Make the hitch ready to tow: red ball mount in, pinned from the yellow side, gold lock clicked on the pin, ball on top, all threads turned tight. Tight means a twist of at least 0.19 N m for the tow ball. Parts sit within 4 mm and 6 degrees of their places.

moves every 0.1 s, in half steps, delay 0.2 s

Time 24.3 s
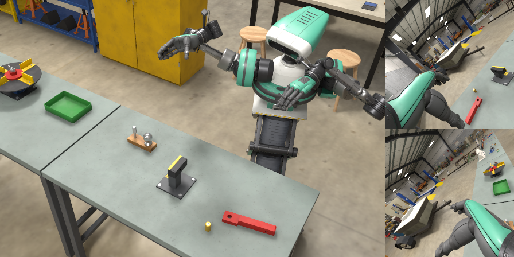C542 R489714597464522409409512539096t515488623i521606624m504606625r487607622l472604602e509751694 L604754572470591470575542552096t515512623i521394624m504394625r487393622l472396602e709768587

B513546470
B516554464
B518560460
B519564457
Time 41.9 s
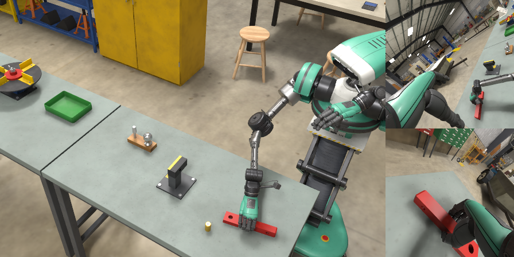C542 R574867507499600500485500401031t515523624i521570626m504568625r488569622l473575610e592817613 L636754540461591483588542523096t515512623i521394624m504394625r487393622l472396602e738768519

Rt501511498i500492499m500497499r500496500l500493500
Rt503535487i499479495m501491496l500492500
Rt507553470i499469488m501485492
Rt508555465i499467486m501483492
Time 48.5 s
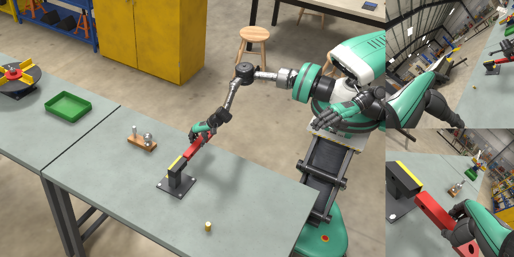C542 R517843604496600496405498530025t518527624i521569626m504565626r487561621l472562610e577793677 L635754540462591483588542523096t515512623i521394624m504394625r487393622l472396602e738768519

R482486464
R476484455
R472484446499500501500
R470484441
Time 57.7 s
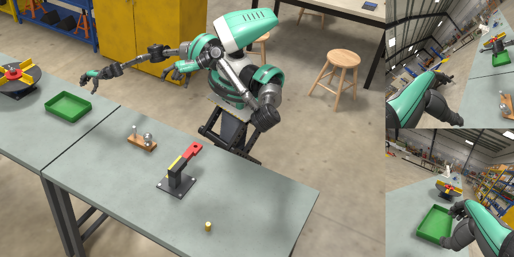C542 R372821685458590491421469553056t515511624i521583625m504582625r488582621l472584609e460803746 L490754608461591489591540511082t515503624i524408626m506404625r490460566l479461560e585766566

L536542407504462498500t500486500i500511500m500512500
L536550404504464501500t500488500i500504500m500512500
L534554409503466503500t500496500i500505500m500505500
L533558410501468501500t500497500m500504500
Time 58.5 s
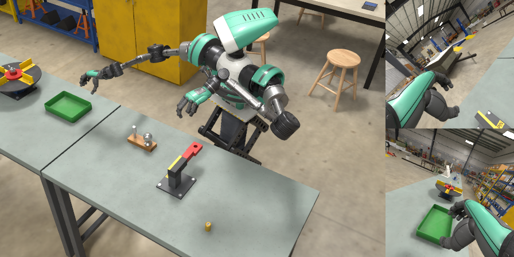C542 R372821685458590491421469553056t515511624i521583625m504582625r488582621l472584609e460803746 L503774571468592478574539555045t515484624i524424626m506424625r490460566l479461560e609777564

L529570417501472501500t500504500i500497500m500497500r500500501l500500501
L531572419503472500500i500498500
L529572420503474500500
L528576421504474498500
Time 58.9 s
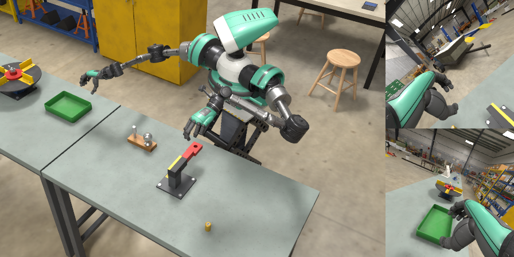C542 R372821685458590491421469553056t515511624i521583625m504582625r488582621l472584609e460803746 L510788553472592474561538570038t515479624i523426625m506426625r490460566l479461559e618782566

L528578421504474498500
L529578423506474500500
L528580424507474498500
L525582427508474497500
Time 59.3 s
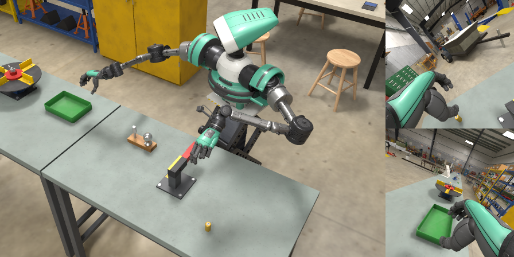C542 R372821685458590491421469553056t515511624i521583625m504582625r488582621l472584609e460803746 L515802539478594473549535580043t515482624i523425625m506424625r490460566l479461560e622785567

L524584429510474496500
L524586432511474497500
L524586432513474495500
L522588433517472494500
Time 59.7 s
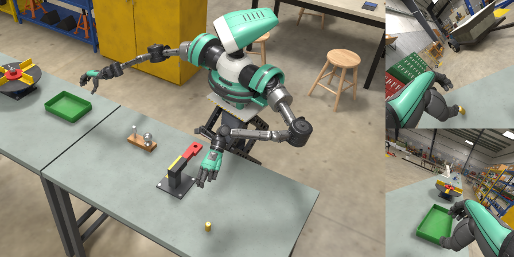C542 R372821685458590491421469553056t515511624i521583625m504582625r488582621l472584609e460803746 L520820523484596475533529590043t515482624i523425625m506424625r490460566l479461560e622789567

L521590437518472492500
L517584447521472492500
L513574460521474492500
L508554474518480492500
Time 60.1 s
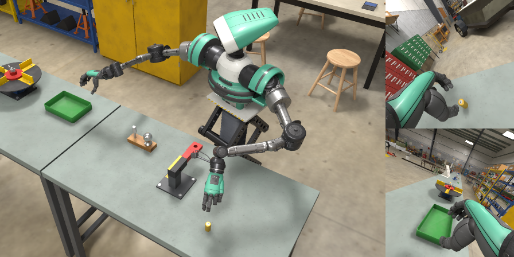C542 R372821685458590491421469553056t515511624i521583625m504582625r488582621l472584609e460803746 L526841508494599486513515598043t515482624i523425625m506424625r490460566l479461560e613795566

L502534486514486494500
L500516494508492497500
L501508499504496498500
L503502500501498499500
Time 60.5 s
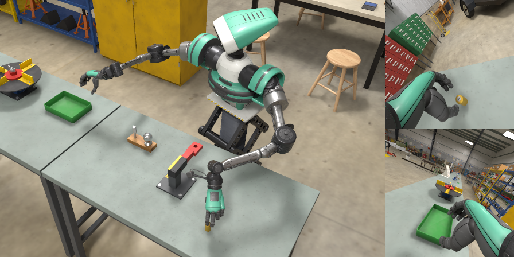C542 R372821685458590491421469553056t515511624i521583625m504582625r488582621l472584609e460803746 L527851503499600498501502600043t515482624i523425625m506424625r490460566l479461560e606797566

L500500500
hold
hold
L500502500
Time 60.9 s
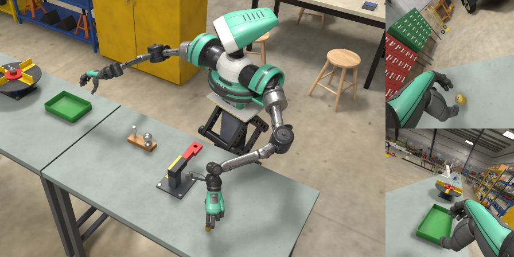C542 R372821685458590491421469553056t515511624i521583625m504582625r488582621l472584609e460803746 L527852503500600500499500600043t515482624i523425625m506424625r490460566l479461560e604798566

L497518503
L493536504501500501500
L494544503
L497540500
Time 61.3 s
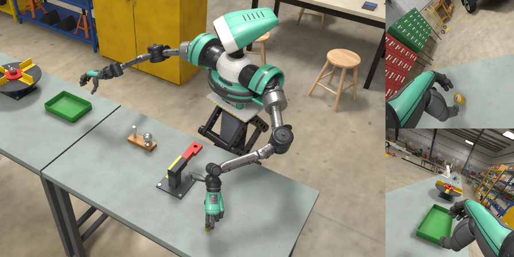C542 R372821685458590491421469553056t515511624i521583625m504582625r488582621l472584609e460803746 L526856503500600500499500600043t515482624i523425625m506424625r490460566l479461560e604799566

L500528500
L500516500
L499506501
hold
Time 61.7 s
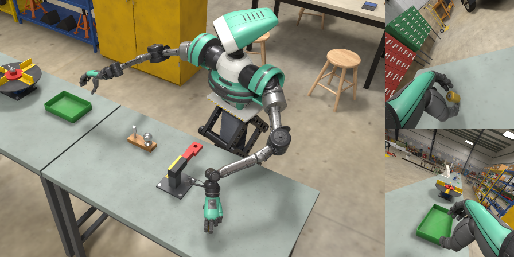C542 R372821685458590491421469553056t515511624i521583625m504582625r488582621l472584609e460803746 L526862503500600500499500600043t515482624i523425625m506424625r490460566l479461560e602801567

L500500500
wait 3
L501502501t500495500i500505500m500504500
L501506501
Lm500504500
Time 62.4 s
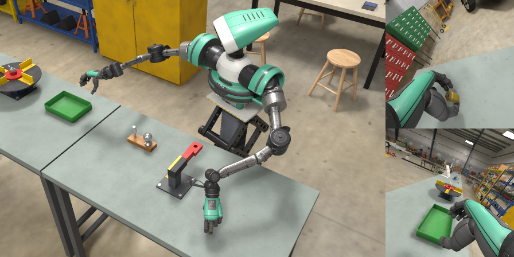C542 R372821685458590491421469553056t515511624i521583625m504582625r488582621l472584609e460803746 L526863503500600500499500600043t515482624i523425625m506424625r490460566l479461560e602801567

Lt500496500i500505500m500504500
Lm500504500
Lt500497500i500505500m500504500
Lt500497500i500505500m500504500
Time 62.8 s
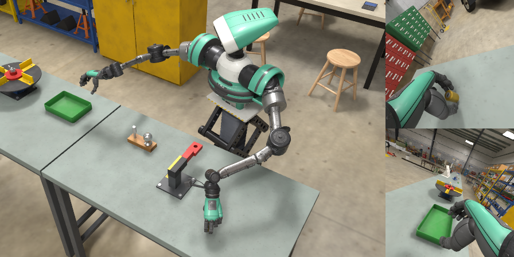C542 R372821685458590491421469553056t515511624i521583625m504582625r488582621l472584609e460803746 L526864504499600500499500600030t515476624i523432625m506430625r490460566l479461560e602801567

Lt500497500i500505500m500504500
Lt500497500i500505500m500504500
Lt500496500i500499500m500504500
Lt500501500m500504500
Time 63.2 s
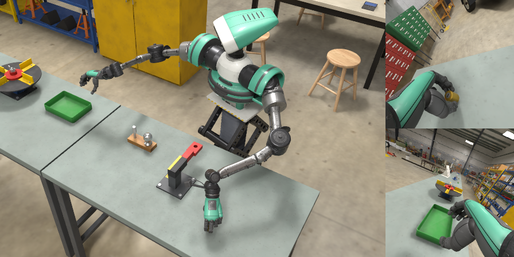C542 R372821685458590491421469553056t515511624i521583625m504582625r488582621l472584609e460803746 L526864504499600500499500600022t515473624i524437626m506435625r490460566l479461560e602801567

Lt499500500i500501500m500499500
Lt500493498i500506499m500503499r500500499l500500499
Lt501485496i499509498m500505498r500500497l500500497
Lt501489497i499506498m500505498l501500497
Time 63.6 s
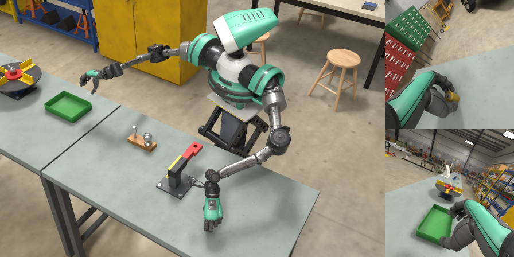C542 R372821685458590491421469553056t515511624i521583625m504582625r488582621l472584609e460803746 L526864504500600500499500600021t515473624i524437626m506436625r490460566l479461560e602801567

Lt501488497i499506498m500505498r500500497
Lt501488497i499507498m500506498r500500497l501499498
Rt500498501i500503501m500501500r500499500 Lt501487497l501500498
Rt500491501i501511502m501507501r500485495l501493501 Lr500500497l500500498
Rt500483500i502518500m502516501r501463477l503475495 Lr500500497l500500498
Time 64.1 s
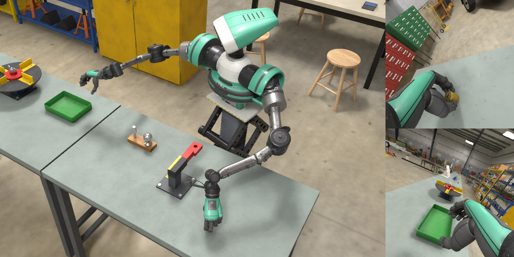C542 R372821685458590491421469553057t515511624i521583625m504582625r488582621l472584609e460803746 L526864504500600500499500600019t515472624i524439625m506437625r490460561l479460556e602801567

Rt500480498i502517498m502521500r502460458l507455473
Rt500485498i502512498m502517499r503474455l506462455 Lr500499497l500499498
Rl504481460
hold
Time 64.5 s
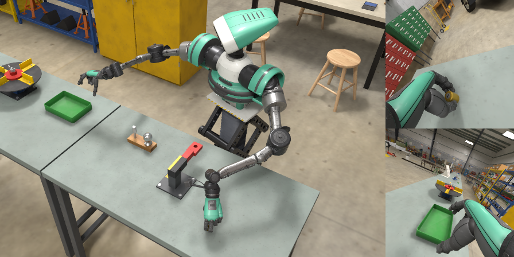C542 R372821685458590491421469553096t515491624i523603625m506603626r490540582l478541585e460803746 L526864504500600500499500600018t515471624i524439625m506437625r490460558l479460553e602801567

Rl500502493 Lr499499499l500499498
R501498499500498500500t500502501i500494501m500498500r500501495l500501495 L500498500
R498494490503490497500t500508501i500488501m500492500 L500488500
R498488476504480496500t500511501i500485501m500488500 L500476500r500498499
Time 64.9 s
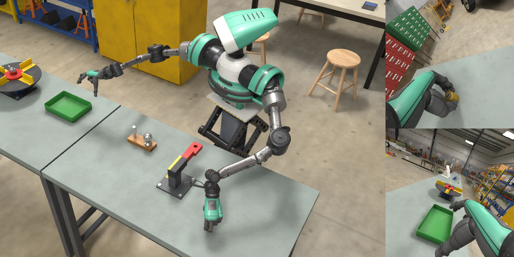C542 R372821685458590491421469553096t515488623i524604625m507606625r490540570l479539562e460802746 L526864504500600500499500600018t515471624i524439625m506437625r490459557l478459551e602801567

R503488450507472496500t500514501i500488500m500488500r500500499 L500468500
R514492428508466497500i500488500m500488500 L500466500
R530496410508462500500t500505499i500488500m500488500 L503464500500502506500t502485496i498508498m500507497
R547498407509462503500t500502498i500488500m500488500 L503464503500504514500t502483495i498509497m500508497
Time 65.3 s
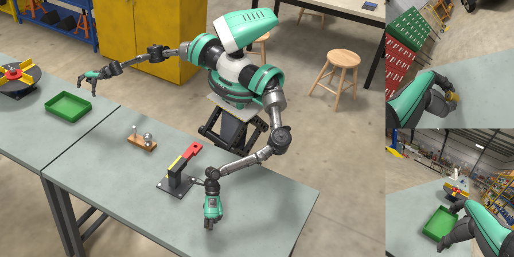C542 R373820675463592488412469536071t515503626i524587625m506592625r490540566l479539559e459803742 L526858504499600500499500600018t515471624i524439625m506437625r490457556l478458551e603800566

R564504412507464504500t500507499i500495500m500488500 L503462511499508524500t502481494i498510496m500509496
R576506420506466503500t500511500i500495500m500493500e501506496 L505462518501512531500
R586512430506466500500t500512500i500497500m500495500 L503466525502512535500i499510497
R590512440507468498500t500501500i500498500m500499500 L501470531502512538500
